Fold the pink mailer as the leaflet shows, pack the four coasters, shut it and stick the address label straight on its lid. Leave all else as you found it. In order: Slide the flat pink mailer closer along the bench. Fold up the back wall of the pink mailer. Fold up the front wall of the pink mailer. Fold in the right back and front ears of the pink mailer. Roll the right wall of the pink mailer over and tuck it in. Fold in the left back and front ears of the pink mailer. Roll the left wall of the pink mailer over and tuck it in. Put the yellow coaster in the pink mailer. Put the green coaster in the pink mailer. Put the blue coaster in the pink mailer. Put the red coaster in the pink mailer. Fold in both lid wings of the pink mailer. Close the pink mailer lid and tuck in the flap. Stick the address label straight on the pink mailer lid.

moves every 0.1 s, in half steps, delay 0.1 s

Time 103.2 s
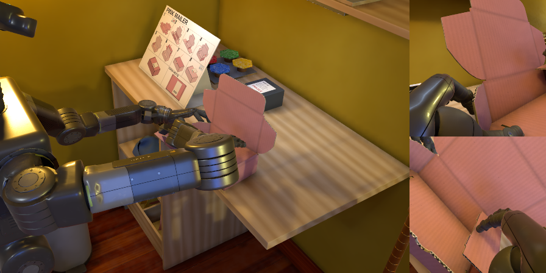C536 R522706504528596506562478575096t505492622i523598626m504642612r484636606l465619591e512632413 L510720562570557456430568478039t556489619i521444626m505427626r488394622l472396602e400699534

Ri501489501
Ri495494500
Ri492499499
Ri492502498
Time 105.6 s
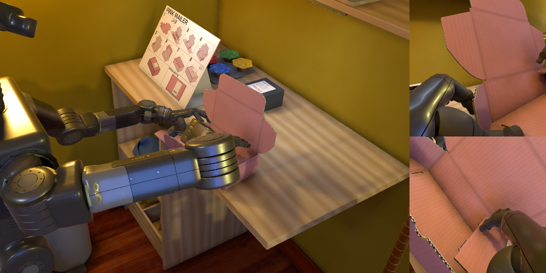C536 R526708505523597504552485584096t511489622i518603623m504642612r484636606l465619591e512631412 L510720562570557456430568478039t556489619i521443626m505427626r488394622l472396602e400699534

hold
R504510501492494500500
R506520502483488498500
R506526502480490493500
R504526501481498488500t513500501
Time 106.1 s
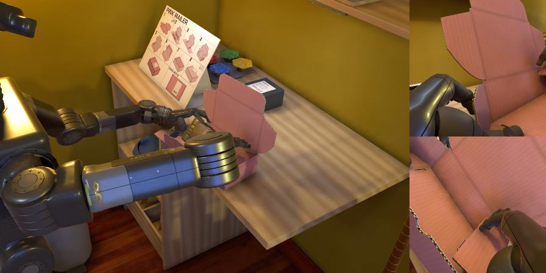C536 R526710505523597500549489586096t511489622i518603623m504642612r484636606l465619591e512630413 L510720562570557456430568478039t556489619i521443626m505427626r488394622l472396602e400699534

R506528500479506484500t519499500
R508526500478510483500t518499500
R506518500485510487500t509499499
Rt494499500i501500500
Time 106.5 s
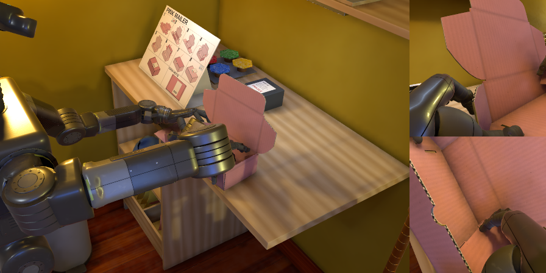C536 R528714505531594487550496587096t528488622i518603623m504642612r484636606l465619591e509631421 L510720562570557456430568478039t556489619i521443626m505427626r488394622l472396602e400699534

Rt484500500i503500500
hold
hold
hold
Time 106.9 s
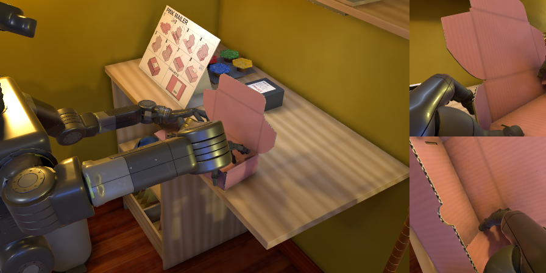C536 R528715505534593484552496585096t517487622i520603623m504642612r484636606l465619591e509631423 L510720562570557456430568478039t556489619i521443626m505427626r488394622l472396602e400699534

R503500497499500501500
R508504491497502500500e499494501
R513506485494502500500
R514504481492496500500t498499500
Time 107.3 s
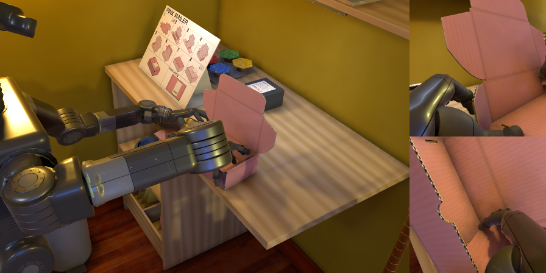C536 R528716504534592482552497585096t515487622i521604623m504642612r484636606l465619591e509631423 L510720562570557456430568478039t556489619i521443626m505427626r488394622l472396602e400699534

R514500481492486503500e510502477
R513496479492474506500e517508456
R513494479492466512500t493498498
R513492479491462513500t491499498
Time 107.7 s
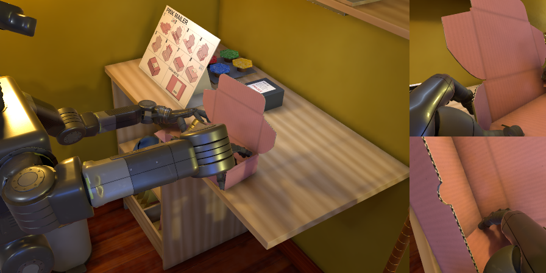C536 R530716501534592481543503590096t513486622i522605623m504642612r484636606l465619591e510631420 L510720562570556456430568478039t556489619i521443626m505427626r488394622l472396602e400699534

R512490481492460515500t491501499
R510492482494460516500
R510494485497462516500
R509494490498474511500
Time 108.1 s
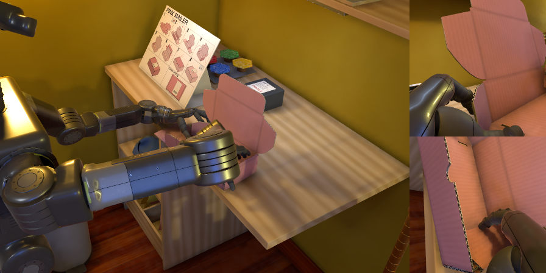C536 R532714497529594485518510598096t503486621i521605623m504642612r484636606l465619591e512629412 L510720562570557456430568478039t556489619i521443626m505427626r488394622l472396602e400699534

hold
hold
hold
R504500493502486507500
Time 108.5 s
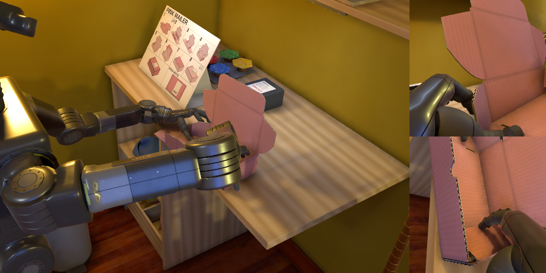C536 R533714497527595486509512599096t502486621i521606623m504642612r484636606l465619591e513629410 L510720562569557456430568478039t556489619i521443626m505427626r488394622l472396602e400699534

R508500488504474514500
R512500484504464520500
R513500485503464521500
R515502486503462521500
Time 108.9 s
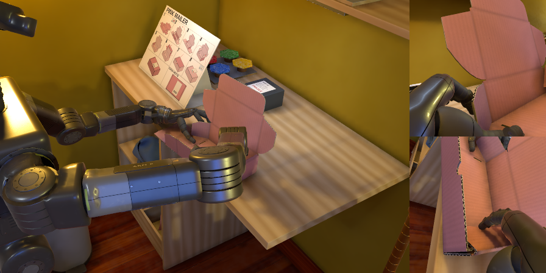C536 R534714495520598492492510599096t502486621i521606623m504642612r484636606l465619591e514633406 L510720562570557456430568478039t556489619i521443626m505427626r488394622l472396602e400699534

R512502489505462521500
R512504492507460519500
R511506497508460518500
R513508501508460515500
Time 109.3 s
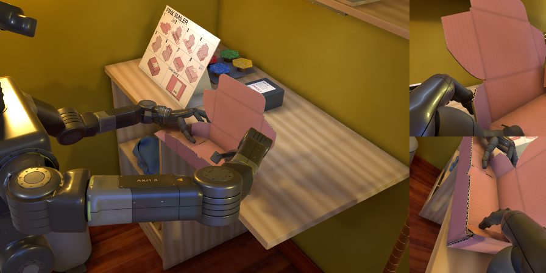C536 R535714494509600499466504594096t502486621i521606622m504642612r484636606l465619591e515645403 L510720562569557456430568478039t556489619i521443626m505427626r488394622l472396602e400699534

R513508501508460515500
R514508502506460514500
R513508501506462514500
R507506501505474510500
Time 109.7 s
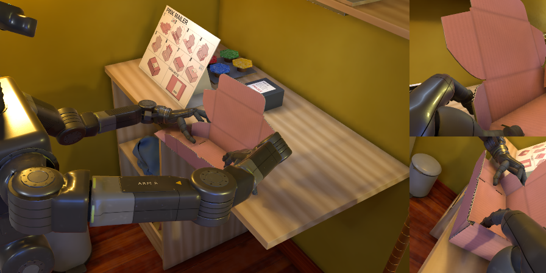C536 R537716494498600505444494582096t502486621i520606622m504642612r484636606l465619591e512653411 L510720562569557456430568478039t556489619i521443626m505427626r488394622l472396602e400699534

hold
R501502499500498500500
hold
hold
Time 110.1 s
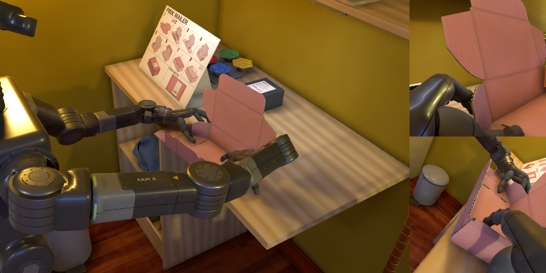C536 R538716495494600507437491577096t502486621i520606622m504642612r484636606l465619591e509656419 L510720562569557456430568478039t556489619i521443626m505427626r488394622l472396602e400699534

R500500500t513511504i501491503m500459514r504466516l508482514
R499498501
R499498504500498500500
R499498504r500491502
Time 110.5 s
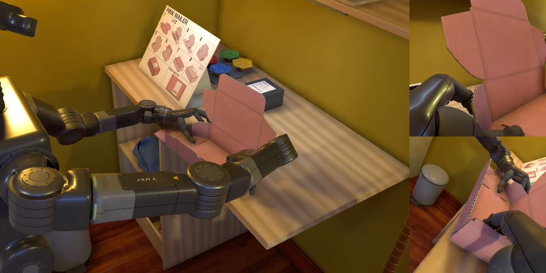C536 R537716495494600507437491577093t514495624i521601624m504605625r487606621l472603603e509656418 L510720562569557456430568478039t556489619i521443626m505427626r488394622l472396602e400699534

R499500504t500501500m500496500r500495500
R499500504t500501500m500496500r500496500l500499501
R498500506500498500500t500502500m500496500r500496500
R498498506t500503500m500496500r500495500l500498501
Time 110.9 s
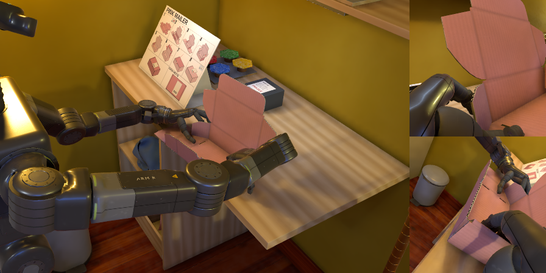C536 R537716496494600507437491577086t515498625i521598625m504599626r488599622l472601604e509656420 L510720562569557456430568478039t556489619i521443626m505427626r488394622l472396602e400699534

R498498506i500499500m500501499l500496502
R500498506t500502499m500502500r500495500l500495502
R500500506t500502499r500501500l500496502
R500500506501498501500t500503499r500501500l500497501
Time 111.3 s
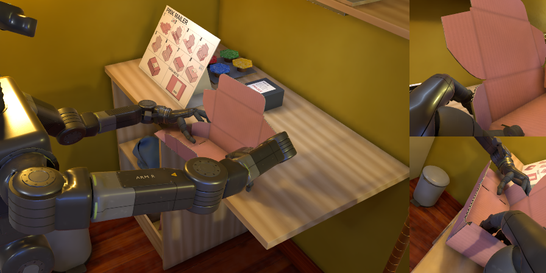C536 R537716497494600507436491576082t515502625i521597625m504600625r488595621l473594607e508656422 L510720562569557456430568478039t556489619i521443626m505427626r488394622l472396602e400699534

R498500506t500505500l500496502
R498500506t500506500l500496502
R499500504t500506501l500492501
R499498504t500505500l500495501
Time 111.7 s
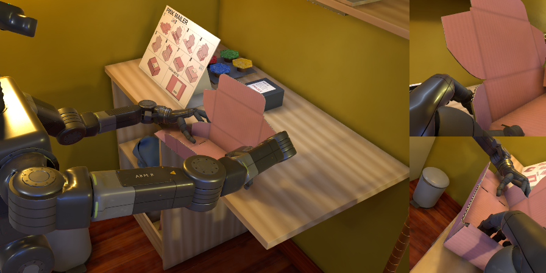C536 R536716498493599508435490576077t515507624i521598625m504600625r488596621l472590609e507656424 L510720562569557456430568478039t556489619i521443626m505427626r488394622l472396602e400699534

R499498504500498500500t500504500l500497500
R499498504l500503500
R498500506t499503500
R499500504
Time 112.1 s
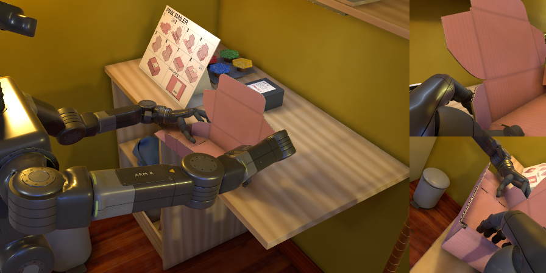C536 R536716499493599508435490575072t515512624i521598625m504600625r488596621l473589609e506656426 L510720562569557456430568478039t556489619i521443626m505427626r488394622l472396602e400699534

R500500503t500503500
Rl500501500
R501502499t500502500
Rt500502500
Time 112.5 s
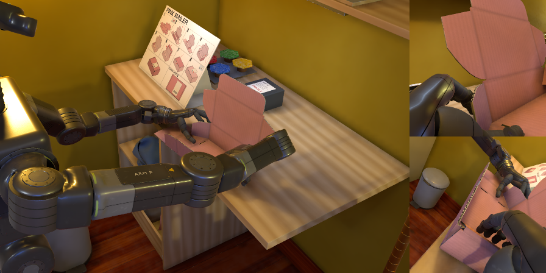C536 R536716500493599508435490575069t515515624i521598625m504600625r488596621l473589609e506656427 L510720562569557456430568478039t556489619i521443626m505427626r488394622l472396602e400699534

R503502497
R503502497t500502500
R503502497
R503502497499500499500
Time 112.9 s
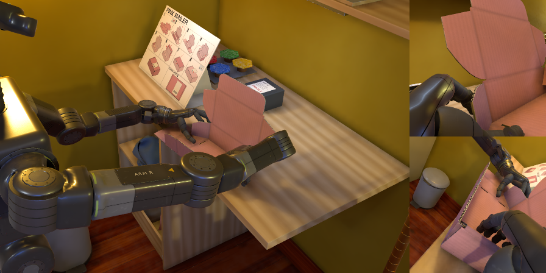C536 R536716500493599508435490575067t515517624i521598625m504600625r488596621l473589609e506656427 L510720562569557456430568478039t556489619i521443626m505427626r488394622l472396602e400699534

R503502497t500501500
R503502497t500502500i500495501m500499500r500499500l499505498
R503502497t500504499i499494501m500498500
R503502497
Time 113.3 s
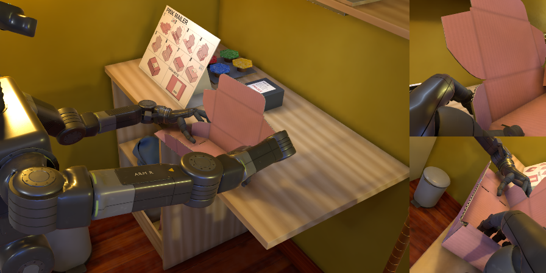C536 R536717499494600507435490575065t515518624i521597625m504600625r488596621l473590609e506656427 L510720562569557456430568478039t556489619i521443626m505427626r488394622l472396602e400699534

R503502497t500503500i500494501m500498500r500499500l500503499
R503502497t500502500r500499500l500502499
R504502496499500499500m500498500r500499500
Rt500502500i500495500r500499500
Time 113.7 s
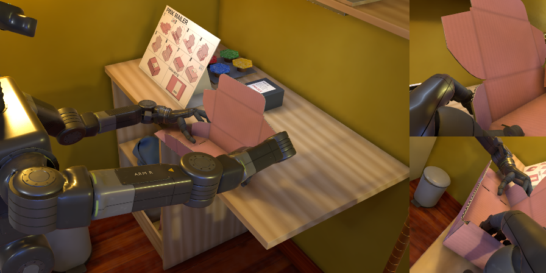C536 R537717499494600507435491575059t515522624i521594626m505597625r488595621l473593608e506657427 L510720562569557456430568478039t556489619i521443626m505427626r488394622l472396602e400699534

Rr500499500l500499500
Ri499495500m500499500r500499500l500499501
Rt500502500m500498500r500499500l500498501
Ri500495501r500498500
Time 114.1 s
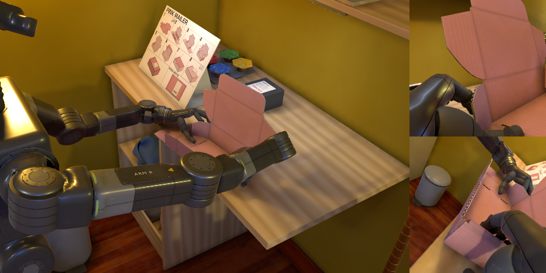C536 R537717499494600506435491575055t516524624i521593625m505596625r488594621l473592608e506657427 L510720562569557456430568478039t556489619i521443626m505427626r488394622l472396602e400699534

Rm500498500l500498501
Rt500501500i500495500
Rr500499500
Rr500499500
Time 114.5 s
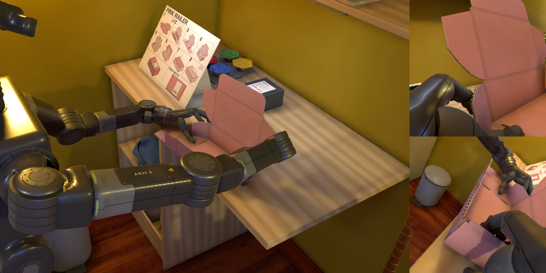C536 R537717499494600506435491575052t516525624i521591626m505594625r488592621l473590609e506657427 L510720562569557456430568478039t556489619i521443626m505427626r488394622l472396602e400699534

Rt500502499i500495500m500498500r500498500
R500498497t500504499i500494500
R500496497t500505499i500494500m500498500r500498500
Rt500505499i500493500m500498500r500498500
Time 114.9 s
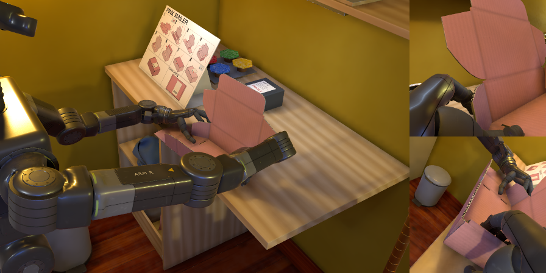C536 R537717499494600506435491575048t516528623i521589625m505592625r488590621l473590609e506657427 L510720562569557456430568478039t556489619i521443626m505427626r488394622l472396602e400699534

Rt500505499i500493500m500497500r500498500
Rt500505499i500492500m500496500r500498500
Rt500506499i499492500m500496500r500498500
Rt500507499i499491500m500496500r500498500
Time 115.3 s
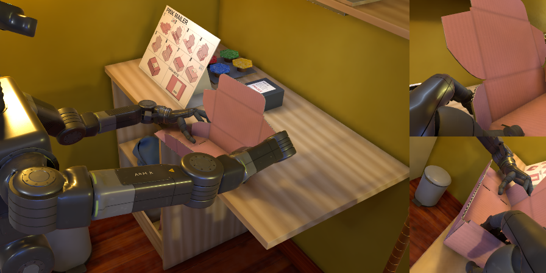C536 R537717499494600506435491575038t516534622i521585625m505588625r488588621l473590609e506656426 L510720562569557456430568478039t556489619i521443626m505427626r488394622l472396602e400699534

Rt501507498i500491499m500496499r500497500
Rt501507498i500490499m500496499
Rt501506498i500489499m500496499r500497500
Rt500506498i500489499m500496500r500497500
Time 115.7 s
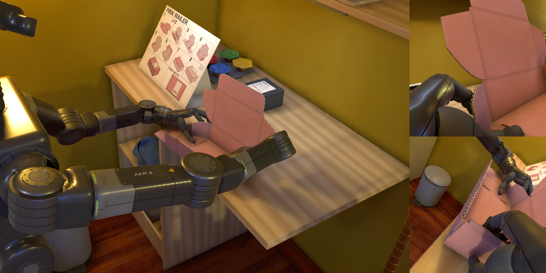C536 R537717499494600506434491575025t517543620i521581625m505583625r488585621l473590609e506656427 L510720562569557456430568478039t556489619i521443626m505427626r488394622l472396602e400699534

Rt500505498i500489499m500496500r500497500
Rt500505499i499488499r500497500
Rt500505498i499488498m500497499r500497500
R504498496t501507498i500487498m500497500r500497500
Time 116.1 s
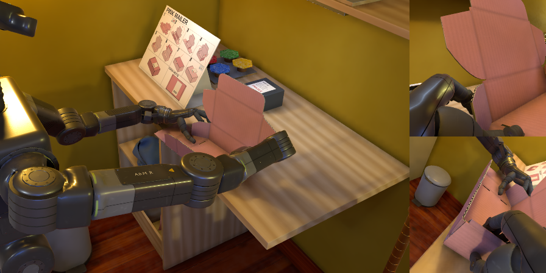C536 R536717499494600506434491575017t517547619i521578625m505580625r488581621l473590609e506656427 L510720562569557456430568478039t556489619i521443626m505427626r488394622l472396602e400699534

Rt501508497i500486498m500496500r500497500
Rt501509497r500497500l500499500
Rt501509496i499484497m500495499r500497500
Rt501511495i499484497m500495499r500496500
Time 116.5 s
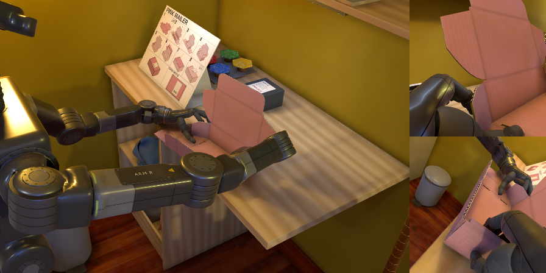C536 R537717499494600506434491575014t517549619i521577626m505578625r488578621l473589609e506656427 L510720562569557456430568478039t556489619i521443626m505427626r488394622l472396602e400699534

Rt501512494i499483496m500494499l499498501
Rt502513493i500483496r500496500
Rt502514493i500482496m500494499
Rr500496499l500501500
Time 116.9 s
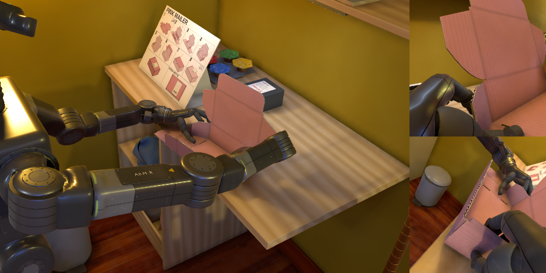C536 R537717499494600506434491575011t517550619i521575625m505576625r488576622l472587610e506656427 L510720562569557456430568478039t556489619i521444626m505427626r488394622l472396602e400699534

Rt502515492i499482496r500496499
Rt502516491i499481495m500494498r500496499
Rt502517490i499480495
hold
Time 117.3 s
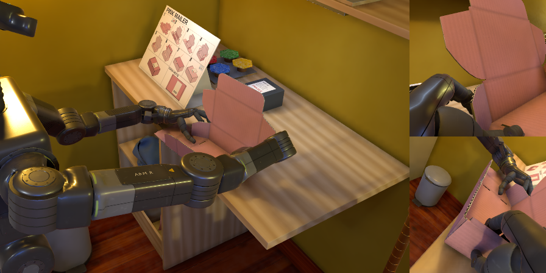C536 R537717498494600506434492575009t517551618i521574625m505575624r488575621l472588610e506656427 L510720562569557456430568478039t556489619i521444626m505427626r488394622l472396602e400699534

Rt503518490i499480495m500493499r500496499
hold
Rt503519488i500479494m500493498r500496499
Rt503520488i500478494m500493498
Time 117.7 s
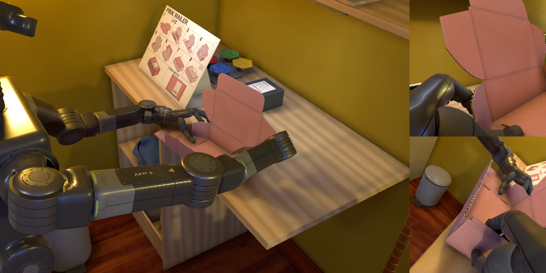C536 R537717498494600506434492575007t517552618i521573625m505574625r488575621l472588610e506656427 L510720562569557456430568478039t556489619i521444626m505427626r488394622l472396602e400699534

hold
hold
hold
R496498496500504500500
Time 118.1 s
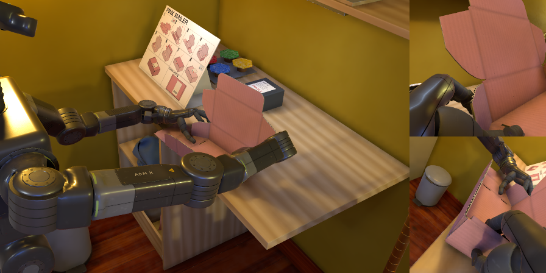C536 R537717498494600506434492575005t517552618i521572625m505573624r488574621l472588610e506656427 L510720562569557456430568478039t556489619i521444626m505427626r488394622l472396602e400699534

R487498491500508500500e523492441
R479498487501512501500e530492425
R475498486501512501500e526492432
R475500486501512501500
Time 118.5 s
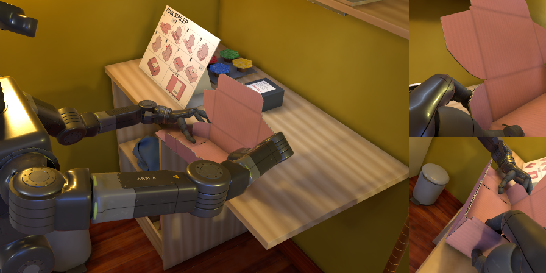C536 R535717497495600506438492578005t517552618i521572625m505573624r488574621l472588610e509655419 L510720561569557455430568478039t556489619i521443626m505427626r488394622l472396602e400699534

R475498489500512500500 Li500502499
R483498493 Li499504499
hold
Li499504499
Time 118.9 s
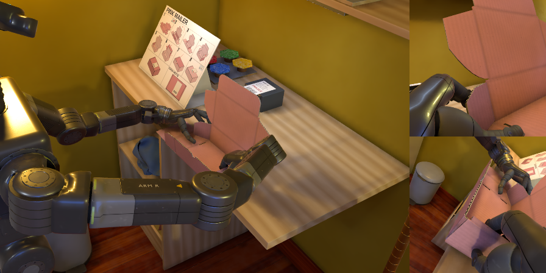C536 R531717494495600507443492582005t517552618i521572625m505573624r488573621l472588610e512654409 L510720561569557455430568478038t556489619i521444626m505427626r488394622l472396602e400699534

Li499504499
hold
R500498503507500504500t502515492i499483495m500495498r500497500
R500498503516500512500t502512495i499485496m500497499r500498500
R502498504527500518500t501509496i499487497
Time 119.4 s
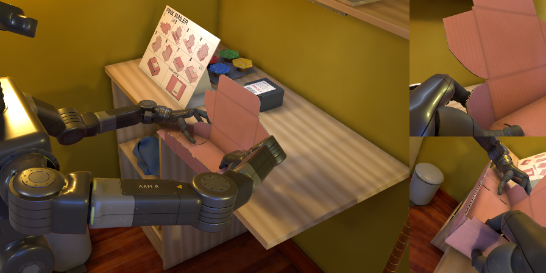C536 R531717494494599509443489581005t517552618i521571625m504573624r488573621l472588610e513655409 L510720561569557455430568478037t556489619i519447625m505427626r488394622l472396602e400699534

R502498504530500521500t501509496i500489497m500499500
R502498504532502521500t501509496i500491498m499500500r500499500
R502498507532502521500t501511495i500493498m500501500
R502498507532502521500i500494499m500499500r500498500
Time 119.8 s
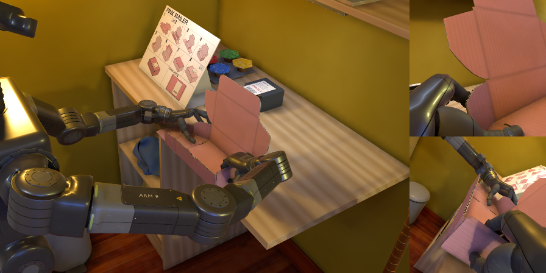C536 R531717495482595526446468578009t517547621i521569625m504572624r488572621l472589609e511662407 L510720561569557455430568478037t556489619i519447625m505427626r488394622l472396602e400699534

R500498508531500522500t500512495i500495499m500499500
R499498507527500518500i500497499l499500500e481540518
R499498507518502513500
R498498509t500515493
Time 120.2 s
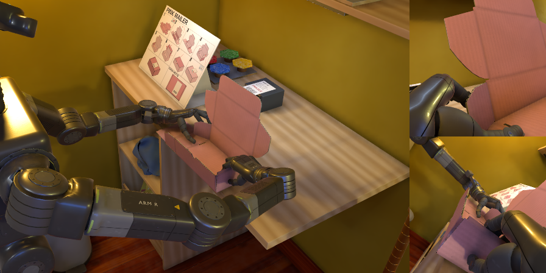C536 R531716496471586541450449570013t517543623i521570625m504571624r488571621l472590609e509669408 L510720561569557455430568478037t556489619i519447625m505427626r488394622l472396602e400699534

Rr500499500l500499500
hold
hold
R498504509501500501500t500517492
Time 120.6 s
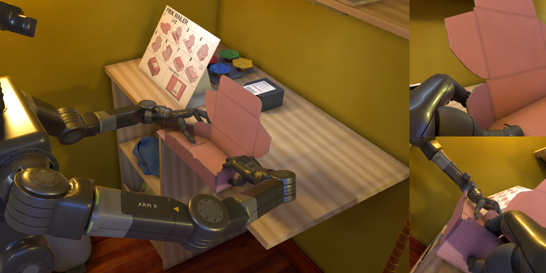C536 R531716496470585543451448570014t517542623i521570625m504571624r488572622l473590609e508670409 L510720561569557455430568478037t556489619i519447625m505427626r488394622l472396602e401698534

R499510507i500497500r500498500
R498514509
R496520507t499517492
R496524507
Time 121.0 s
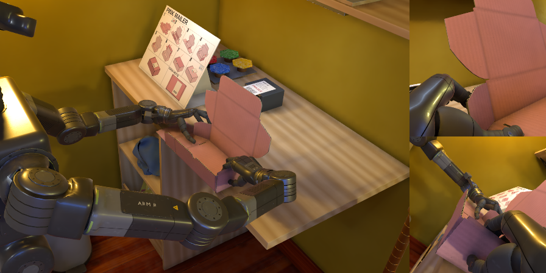C536 R531717496470585543450448569013t518543622i521570625m504571624r488571622l473590609e508670410 L510720561569557456430568478037t556489619i519447625m505427626r488394622l472396602e401698534

R496530507l499498501 L498528496
R496534507t499514494i499491498r500497499l500498501
R496538507i499491498
R495540509l500498501
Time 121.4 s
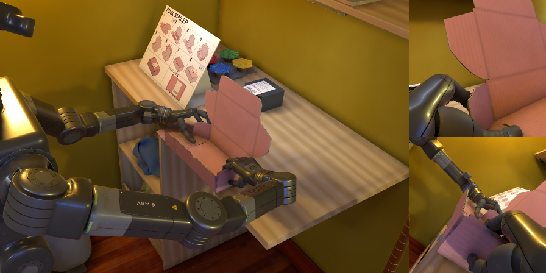C536 R531717496470585544450447569012t518544621i521571625m504571624r488571622l473592608e507671411 L510720561569557456430568478036t555488619i519447626m505427626r488394622l472396602e401698534

R495542509l499498501
R495544509l499499501
R495544509 L501530499
hold
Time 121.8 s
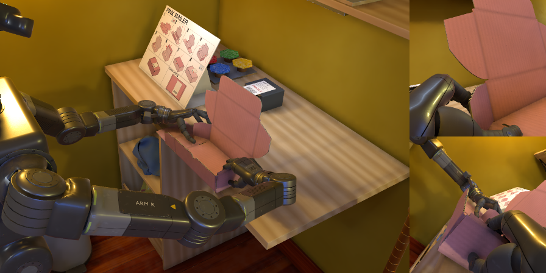C536 R531718496471585544450447569012t518545621i521572624m504571624r488571621l473595607e507671412 L510720561569557456430568478036t554488620i519446626m505427626r488394622l472396602e401698534

hold
hold
R494546510
hold
hold
